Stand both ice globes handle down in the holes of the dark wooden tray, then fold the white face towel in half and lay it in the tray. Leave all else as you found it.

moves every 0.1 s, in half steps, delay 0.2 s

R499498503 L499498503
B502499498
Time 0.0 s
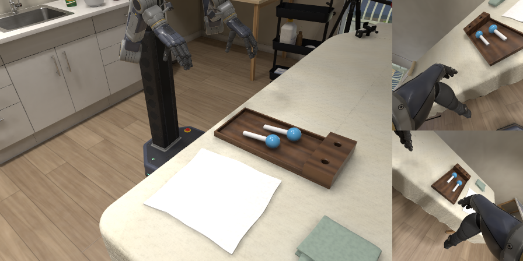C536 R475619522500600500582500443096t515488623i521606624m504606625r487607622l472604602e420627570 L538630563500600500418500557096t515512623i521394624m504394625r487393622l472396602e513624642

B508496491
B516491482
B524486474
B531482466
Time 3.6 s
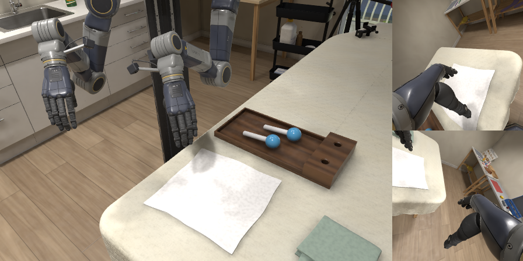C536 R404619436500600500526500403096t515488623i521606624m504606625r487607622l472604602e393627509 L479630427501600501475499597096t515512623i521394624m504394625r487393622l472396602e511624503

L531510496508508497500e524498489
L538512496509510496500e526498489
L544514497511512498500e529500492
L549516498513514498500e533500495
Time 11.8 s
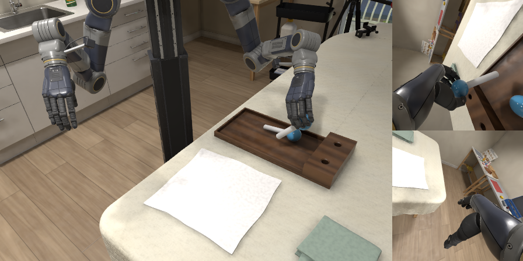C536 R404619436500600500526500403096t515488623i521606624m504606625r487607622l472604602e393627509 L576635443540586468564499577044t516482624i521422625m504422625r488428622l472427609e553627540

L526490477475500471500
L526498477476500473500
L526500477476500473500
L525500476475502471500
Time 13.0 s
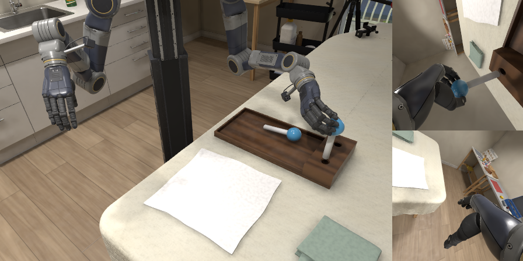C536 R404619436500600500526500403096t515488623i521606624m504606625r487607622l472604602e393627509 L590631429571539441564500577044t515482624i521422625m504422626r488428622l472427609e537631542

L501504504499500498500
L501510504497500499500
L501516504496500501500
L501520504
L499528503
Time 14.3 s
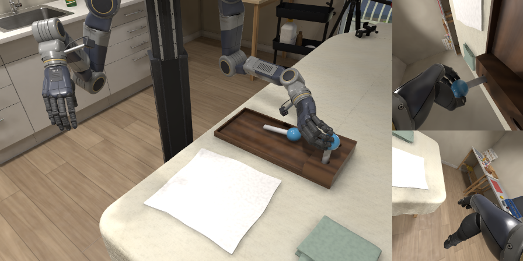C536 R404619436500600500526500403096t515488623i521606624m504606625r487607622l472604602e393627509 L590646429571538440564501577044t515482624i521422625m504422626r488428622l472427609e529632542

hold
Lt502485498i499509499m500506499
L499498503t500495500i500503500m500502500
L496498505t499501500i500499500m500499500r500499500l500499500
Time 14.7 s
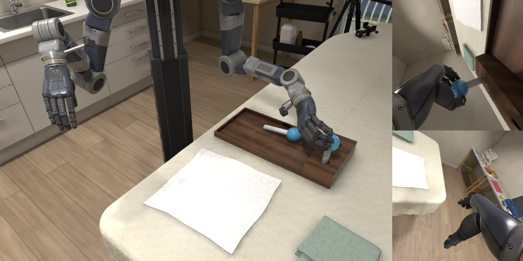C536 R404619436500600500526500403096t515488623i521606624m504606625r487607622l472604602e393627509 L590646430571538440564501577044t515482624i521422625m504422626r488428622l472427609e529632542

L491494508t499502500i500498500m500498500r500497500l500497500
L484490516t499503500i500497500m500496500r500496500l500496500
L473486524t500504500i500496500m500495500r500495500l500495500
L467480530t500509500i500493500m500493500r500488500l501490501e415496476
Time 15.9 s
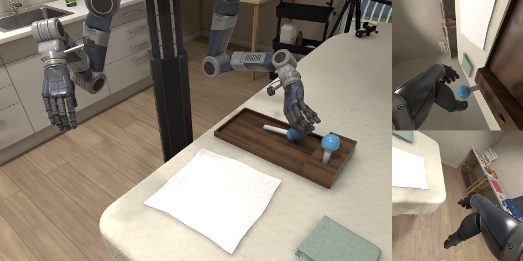C536 R404619436500600500526500403096t515488623i521606624m504606625r487607622l472604602e393627509 L580641443561560448564501577064t515493624i521414625m504414626r488413622l473411609e519633539

L501498526522500529500
L503500525522500529500
L503502525523500526500
L501502526523500526500
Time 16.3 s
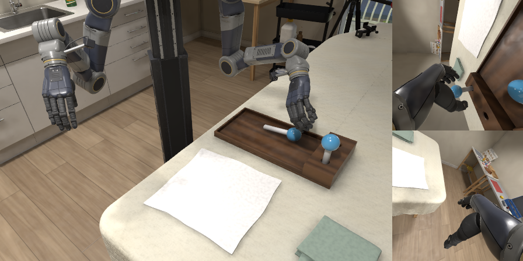C536 R404619436500600500526500403096t515488623i521606624m504606625r487607622l472604602e393627509 L580642449546580461564501577064t515493624i521414625m504414626r488413622l473411609e536631543

L501504526524500527500
L503508525522500529500
L503512525522500529500e554480501
L503512525523500526500e552478501
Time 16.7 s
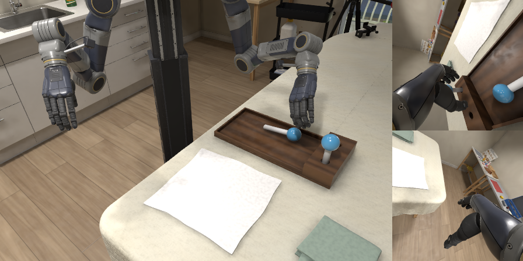C536 R404619436500600500526500403096t515488623i521606624m504606625r487607622l472604602e393627509 L579643455531592474564500577064t515493624i521414625m504414626r488413622l473411609e547629543

L503512525523500526500e547478502
L503514525522500529500e542478498
L503514525524500527500
L501514523523500526500
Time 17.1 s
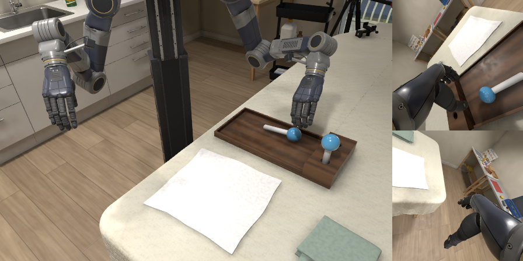C536 R404619436500600500526500403096t515488623i521606624m504606625r487607622l472604602e393627509 L579647461508599493564500577064t515493624i521414625m504414626r488413622l473411609e560623543

L501514523521500524500
L501512523519500524500
L501508519515500519500
L501506512511500512500
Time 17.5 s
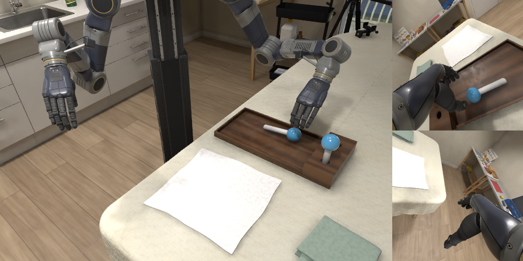C536 R404619436500600500526500403096t515488623i521606624m504606625r487607622l472604602e393627509 L579650466490599508564500577064t515493624i521414625m504414626r488413622l473411609e564620541

hold
hold
hold
L497512502
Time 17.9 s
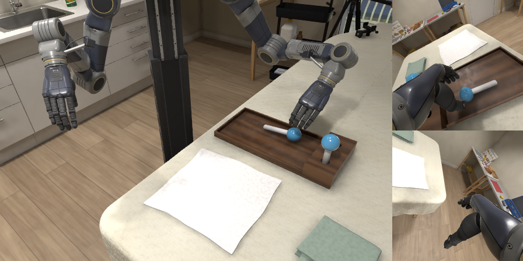C536 R404619436500600500526500403096t515488623i521606624m504606625r487607622l472604602e393627509 L579651469480597516564500577064t515493624i521414625m504414626r488413622l473411609e567619540

L495528503
L497544502
L496554501500502500500
L496556501
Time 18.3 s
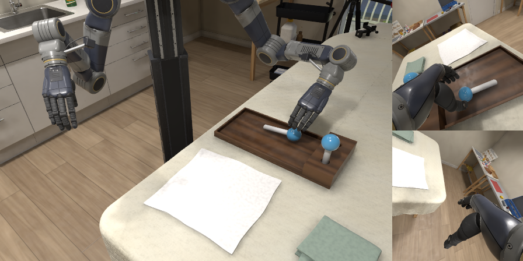C536 R404619436500600500526500403096t515488623i521606624m504606625r487607622l472604602e393627509 L579655469481597516564500577064t515493624i521414625m504414626r488413622l473411609e565620540

L497548502
L498532501
L499518503
L499508503
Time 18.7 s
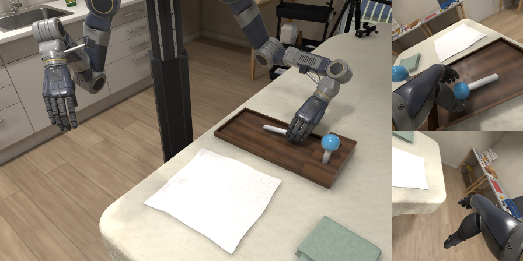C536 R404619436500600500526500403096t515488623i521606624m504606625r487607622l472604602e393627509 L578667469480597517565500576064t515493624i521414625m504414626r488413622l473411609e563622539

hold
hold
Lt500496500i500504500m500505500r500504500l500504500
Lt500488500i500512500m500512500r500512500l500512500
Li500512500m500512500r500512500l500511500
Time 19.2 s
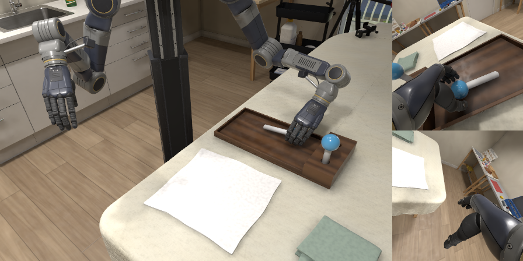C536 R404619436500600500526500403096t515488623i521606624m504606625r487607622l472604602e393627509 L578669469481597517565500576064t515493624i521414625m504414626r488413622l473411609e562622539

Lt500489500i500507500m500506499r500507500l500509500
Lt501498500i500501500m500501499r500505500
Lt501489498i500505499m500503498
Lt502481496i500510498m500506498
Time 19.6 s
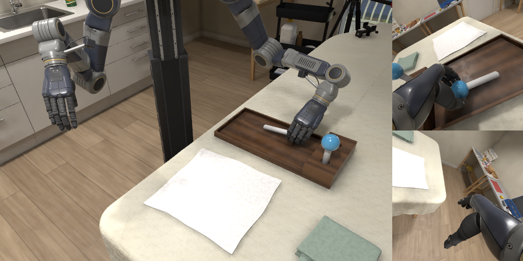C536 R404619436500600500526500403096t515488623i521606624m504606625r487607622l472604602e393627509 L578669469481597517565500576047t515485625i521423626m504423626r488425622l473425609e562622539

Lt501479496i500511498
Lt501479496i499514498m501509499r500502500l500502500
L500488500499500498500r500503500l500503500
L503474501495500496500r500502500e506496508
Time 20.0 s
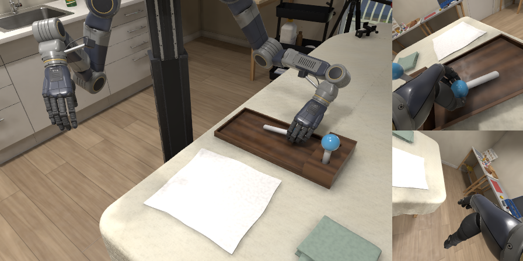C536 R404619436500600500526500403096t515488623i521606624m504606625r487607622l472604602e393627509 L578669469481597517565500576045t515483624i521423625m504423625r488428622l473426610e562622539

L508458497490500490500m500509498
L513448494487500485500
L515446490482500478500
L518448488477500474500
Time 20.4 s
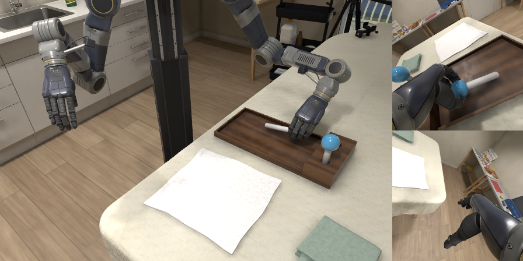C536 R404619436500600500526500403096t515488623i521606624m504606625r487607622l472604602e393627509 L579663468485598513565500576045t515483624i521424626m504424626r488431622l473429610e563621541

L521452488476500473500
L521454488476500473500
L520454486476500473500
L521454485476500473500
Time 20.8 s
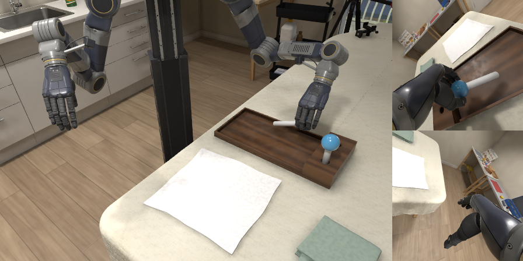C536 R404619436500600500526500403096t515488623i521606624m504606625r487607622l472604602e393627509 L585651464506600495565500576044t515483624i521424626m504424626r488431622l473429610e560623544

L521454488476500473500
L521454488476500473500
L521458488475500471500e485506510
L521462488475500471500
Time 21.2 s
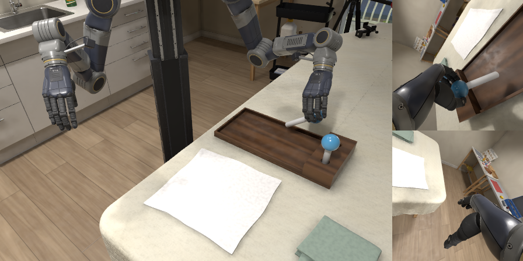C536 R404619436500600500526500403096t515488623i521606624m504606625r487607622l472604602e393627509 L591641460527594478564500576044t515483624i521424626m504424626r488431622l473429610e556625545

L523470487476500473500
L521480485476500473500
L521492485475500471500
L521498485475500471500
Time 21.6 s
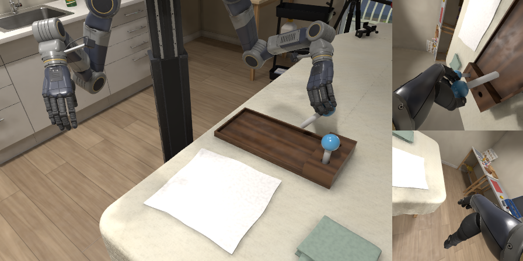C536 R404619436500600500526500403096t515488623i521606624m504606625r487607622l472604602e393627509 L596634457544582463564500576044t515483624i521424626m504424626r488431622l473429610e553626547

L523500487478498471500e441518485
L521500488478498471500e442516479
L520502486476500473500
L520502486477500474500
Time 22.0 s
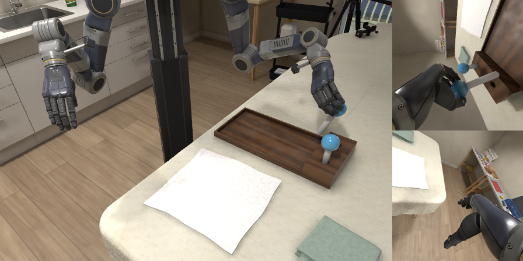C536 R404619436500600500526500403096t515488623i521606624m504606625r487607622l472604602e393627509 L602632453560563450564500577044t515483624i521424626m504424626r488431622l473429610e541630545

L516500491484500480500
L509500496489500488500e483502490
L504498499e490502492
L500498500499500498500
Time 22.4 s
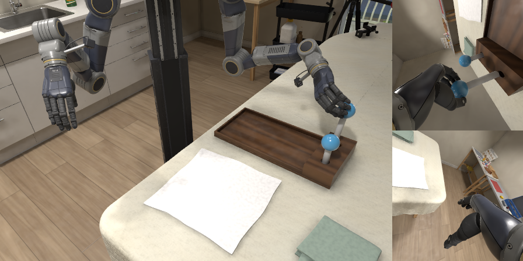C536 R404619436500600500526500403096t515488623i521606624m504606625r487607622l472604602e393627509 L607632449570541442564500577044t515483624i521424626m504424626r488431622l473429610e532632542

hold
hold
L498504504
L498510504499500498500
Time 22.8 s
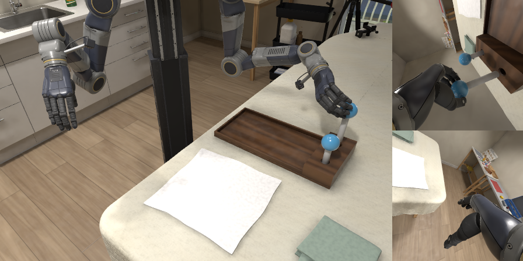C536 R404619436500600500526500403096t515488623i521606624m504606625r487607622l472604602e393627509 L607632449571539441564500577044t515483624i521424626m504424626r488431622l473429610e531632542

L498518504
L499522503
L499528503
L499534503
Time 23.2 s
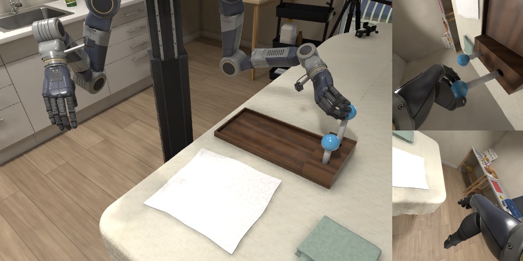C536 R404619436500600500526500403096t515488623i521606624m504606625r487607622l472604602e393627509 L607635449571539441564500577044t515483624i521424626m504424626r488431622l473429610e529632541

L499538503
L499540503
L498530501
L498518501
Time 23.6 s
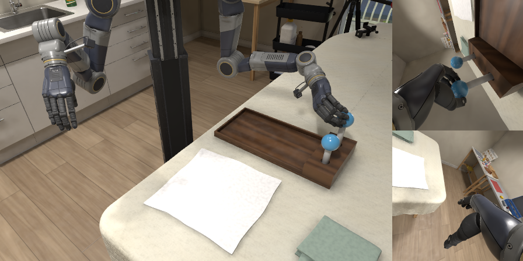C536 R404619436500600500526500403096t515488623i521606624m504606625r487607622l472604602e393627509 L607643449571538441564500577044t515483624i521424626m504424626r488431622l473429610e526633540

hold
hold
R506502501500494500500t500504501i500496501m500496500r500496500l500497502 Lt500484497i500510498m500506498
R514508500500488500500t500512501i500488501m500488500r500488500l500491505 L498498504t500494500i500503500m500502500
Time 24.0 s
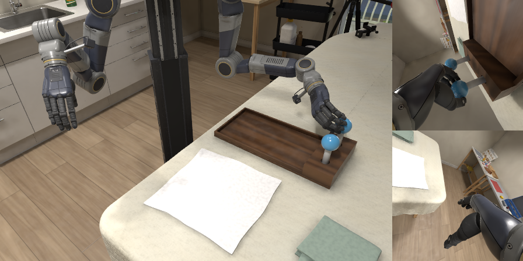C536 R404619436500600500526500403096t515488623i521606624m504606625r487607622l472604602e393627509 L607646449571538441564500577044t515483624i521424626m504424626r488431622l473429610e526633540

R526514499500480500500i500487501m500488500r500488500 L493496507t500501500i500499500m500499500r500499500l500499500
R533518499500472500500t500512500i500489500m500488500r500489500l501491504 L491492511t500502500i500498500m500498500r500497500l500497500
R538522498500466500500t500512500i500489500m500488500r500488500l501490503 L484488516t500503500i500497500m500497500r500496500l500496500
R539524497499464498500t500513500i500489500m500488500r500488500l500490502 L476486521t500504500i500496500m500496500r500495500l500495500
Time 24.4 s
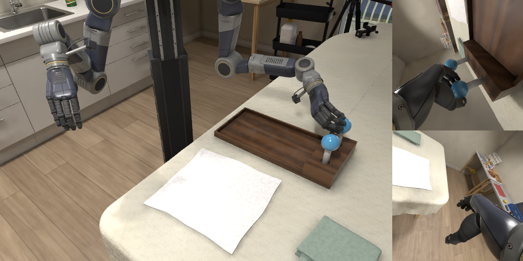C536 R408621436500600500537500407079t515499624i521593626m504595625r488595622l472596607e395628509 L606646450571539441564500577048t515485625i521422626m504422626r488430622l473429610e523633540

R541524496499464498500t500504500i500499500m500499500r500494500l500495501 L471484525t500506500i500494500m500494500r500488500l501490500
R542524498500464500500t501513499i500496499m500498499r500495500l500495500 L468484524t500504500r500489500l501491500
R542524498500464500500t500499500i500500499m500499500 L464484518504500502500
R541522496500466500500t500510499i500493499m500495499 L457484508507500507500l499496499
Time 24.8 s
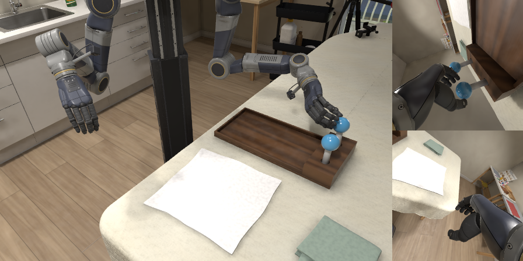C536 R417627434500600500561500421058t515511624i521584626m504585625r488583622l472586609e396628508 L600643454571538441564500577058t515490625i521417626m503417626r488420622l473419610e514632537

R539522497500466500500t499498500i500498500m500497500e486494490 L448486495508500512500
R540522499499464498500t500506499i500497500m500499500e485494489 L441486485510498515500t500499500
R541524496499464498500t500496501i500501501m500498501 L436486481512498518500l500499500
R541524496500466500500 L435486479512498518500
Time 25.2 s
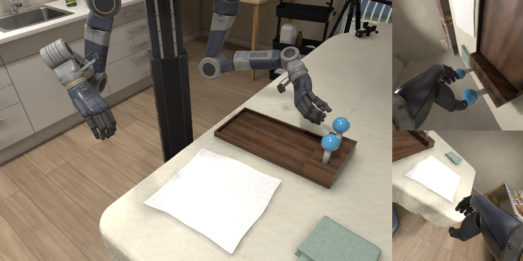C536 R425632434500600501578501438047t515518624i521579625m504581625r488580622l473582609e395628506 L591640455569544443564500577061t515491625i521415626m503416626r488416622l472414609e508631535

R541522496498466501500 L436486478513500515500
R542522498499464498500t500499500 L438486480513500515500
R542524498499464498500 L438486480512498518500
R542524498500466500500 L438488477512498518500
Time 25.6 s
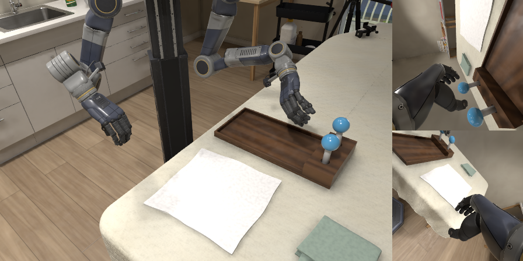C536 R436638432500600500593501464050t515514625i521580626m504579626r488580622l473582609e391626500 L575637450563559450563500578060t515491625i521415626m503416626r488416622l472413609e504630537

R542522498500466500500 L444496471512500518500
R542522498499464498500 L449504465512500518500
R542522498499464498500 L457514459514498520500
R542522498500464500500 L464522455514498520500
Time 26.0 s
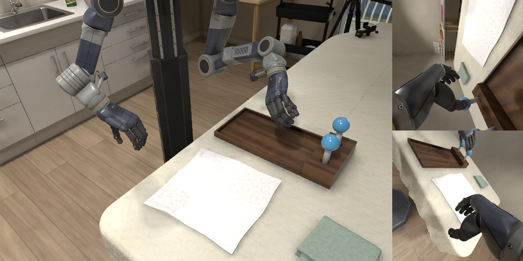C536 R444643431500600501599500487050t515514625i521580626m504579626r488580622l473582609e389624494 L563636445556571456562500578060t515491625i521415626m503416626r488416622l472413609e510632539

R544524497500466500500e498480451 L467528452514498520500
R543524495499466498500 L466528451514498520500
R539524497499464498500 L465528449511498519500
R539522497499464498500 L465528449511498519500
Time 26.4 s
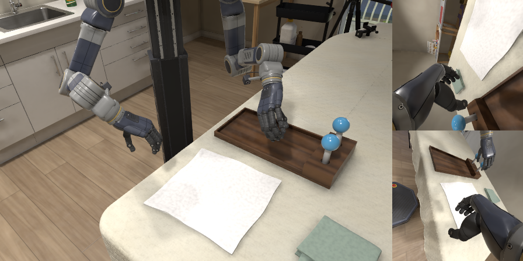C536 R453648430500600501599500515050t515514625i521580626m504579626r488580622l473582609e389620483 L554641435546582466561500579060t515491625i521415626m503416626r488416622l472413609e537631539

R539522497500466500500 L465526449512498521500
R542522498500466500500 L465526449512498521500
R542522498499464498500 L465526449512500518500
R542522498499464498500 L466528451512500518500
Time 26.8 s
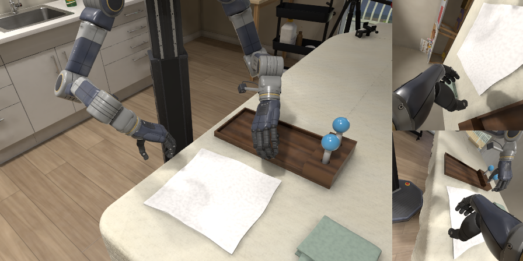C536 R462654429500600501591500541050t515514625i521580626m504579626r488580622l473582609e392616472 L546648424534591475559500580060t515491625i521415626m503416626r488416622l472413609e553626528

R540524499500466500500 L466528451511498519500
R539524497500466500500 L466528451512498521500
R539522497499466498500 L465528449514498520500
R537518497499470498500 L468528449512498518500
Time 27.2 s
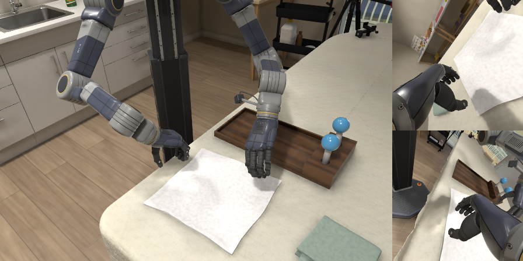C536 R473660428499600501574500567050t515514625i521580626m504579626r488580622l473582609e403610459 L537656411519597486559500581060t515491625i521415626m503416626r488416622l472413609e558619510

R526514499497476499500 L469528451510498518500
R516508501500484500500 L471524457510498518500
R507504503 L477518470509500513500
L485512481503500508500
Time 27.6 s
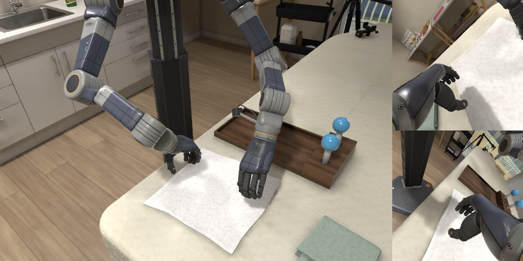C536 R480664427500600500558500581050t515514625i521580626m504579626r488580622l473582609e412607453 L529662399506600497557499582060t515491625i521415626m503416626r488416622l472413609e556612496

L493506493501500504500
L497500499
R499498503
hold
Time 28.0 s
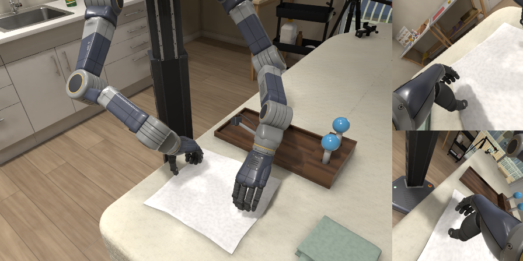C536 R481664427500600501557500582050t515514625i521580626m504579626r488580622l473582609e412607453 L526665395500600501558499582060t515491625i521415626m503416626r488416622l472413609e554610492

hold
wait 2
R498498504
hold
hold
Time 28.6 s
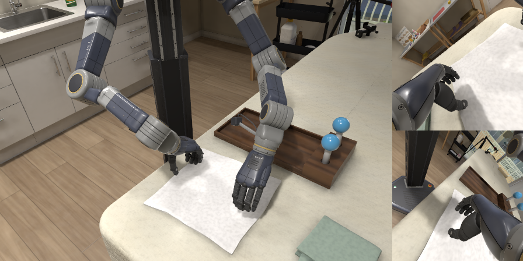C536 R481664427500600501557500582050t515514625i521580626m504579626r488580622l473582609e412607453 L526665395500600500558500582060t515491625i521415626m503416626r488416622l472413609e554610492

hold
R498504501 L499504503t500496500i500504500m501505500r500504500l500505500
R498512501 L499510503
R499522503497498499500 L499518503500498500500t500496500i500504500r500504500
R501528502e506498498 L498524501i500501499m500501499
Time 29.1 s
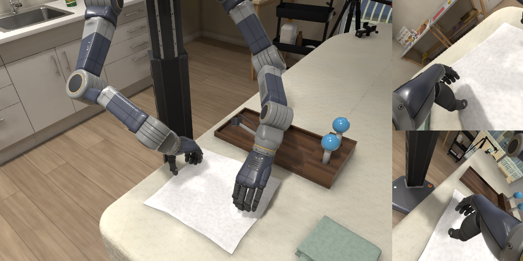C536 R480665427500600501557500582050t515514625i521580626m504579626r488580622l473582609e412607453 L526666395500600500558499582056t515489625i521417626m504418626r488418622l472416609e554610492

R500530500 L499528503t501492499i500504499m500503499
R497528499 L499528503t500499500i500501500m499500500
R499524503 L499524503498500501500t500501500
R499518503 L499516503m500499500
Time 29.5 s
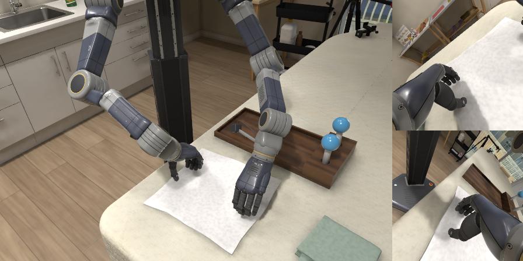C536 R480671427500600500557500582050t515514625i521580626m504579626r488580622l473582609e413608453 L526671395500600501557499582046t515483624i521421625m504422625r488420622l472418609e552611492

R499512503 L498510504
R499506503 L499506503
hold
hold
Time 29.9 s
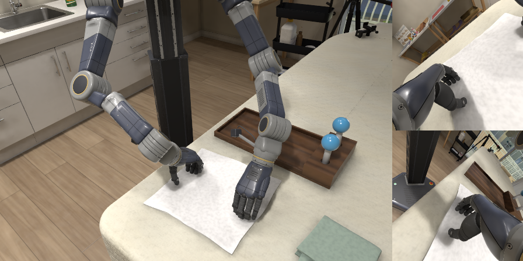C536 R480675427500600499557500583050t515514625i521580626m504579625r488580622l473582609e415608454 L526675395500600500557500582049t515485624i521421625m504421625r488420622l472418609e551611491

Rt500504500i500495500m500496500r500496500l500496500 Lt500496500i500504500m500504500r500504500l500505500
Rt500505500m500495500r500495500 Lt500495500i500505500r500505500l500506500
Ri500495500m500495500r500495500l500496500 Li500505500m500505500r500505500l500506500
Rt500505500i500494500m500495500r500495500l500496500 Lt500495500i500505500m500505500r500505500l500506500
Rt500505500i500494500m500495500r500495500l500496500 Li500506500r500505500l500506500
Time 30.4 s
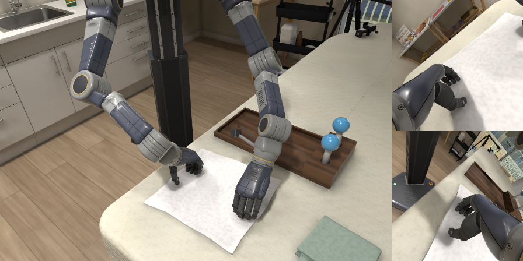C536 R481675427500600500557500583044t515517625i521576626m504576625r488576622l473578609e415608454 L526675395500600500557500582044t515483625i521424626m504424625r488424622l472423609e551611491

Rt500505500i500494500m500495500r500495500l500496500 Lt500495500i500506500m500505500r500505500l500505500
Rt500505500i500493500m500494500r500495500l500495500 Lt500495500i500506500m500505500r500505500l500505500
Rt500506500i500493500m500494500r500495500l500495500 Lt500494500i500506500r500506500l500505500
Rt500506500i500493500m500494500r500495500l500495500 L499502503t500494499i500507499m500505500r500506500l500505500
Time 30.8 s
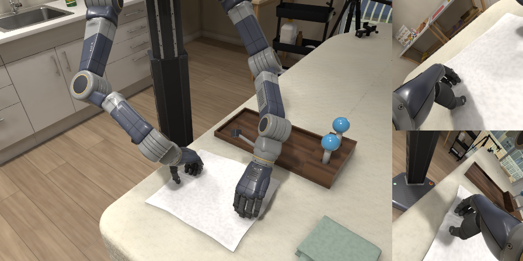C536 R481675427500600500556500583035t515521625i521571626m504570626r488570622l472573609e415608454 L526675395500600500557500582035t515480625i521430626m504429625r488430622l472430609e551611491

Rt500507499i500492499m500494499r500495500l500495500 Lt500493499i500507499m500505500r500506500l500505500
Rt500507499i500492499m500494499r500495500l500495500 Li500506500m500505500r500506500l500505500
Rt500506500i500493500m500495500r500495500l500495500 Lt500495500i500505500m500505500r500506500l500505500
Ri500494500m500496500r500495500l500495500 Lt500496500i500505500m500505500r500506500l501505500
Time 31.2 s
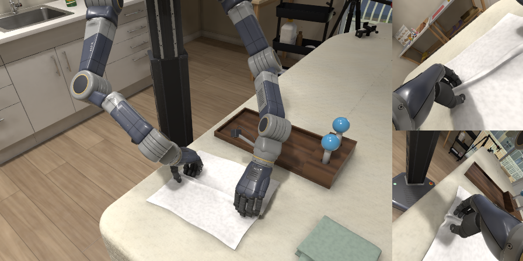C536 R481675427500600500556500583021t515527625i521563626m504563625r488564622l472567609e415608454 L526675395500600500557500582023t515474624i521437625m504435625r488438622l472437609e551611491

Rt500505500i500493499m500495500r500494500l500495500 Lt500496500i500507499m500505500r500506500l501505500
Rt500507499i500492499m500495500r500494500l500494500 Lt500495500i500506500m500505500r500506500l500505500
Rt500507499i500493499m500495500r500494500l500494500 Lt500495500i500506500m500505500r500506499l500505500
Rt500507499i500492499m500495500r500494500l500494500 Lt500494500i500506500m500505500r500506499l500505500
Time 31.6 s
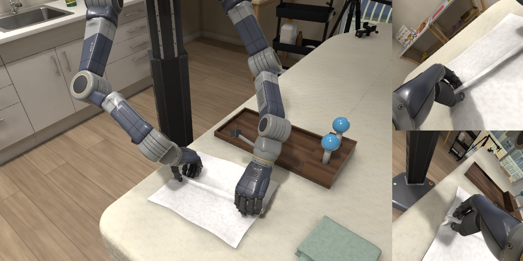C536 R481675427500600499557500583011t515531625i521557626m504558625r488557622l472560609e415608454 L526675395500600500557501582013t515470624i521443625m504441625r488445622l473443609e551611491

Rt501505500i500497499m500494500r500494500l501494500 Lt500494500i500507499m500505500r500505500l500505500
Rt501502499m500494499r500495499l501494500 Lt500493499i500507498m500505500l500504500
Rm500493499 Lt500492499i500506498m500505500
Rt501511497i499492498m500497498 Lt500496499i500503499m500506500
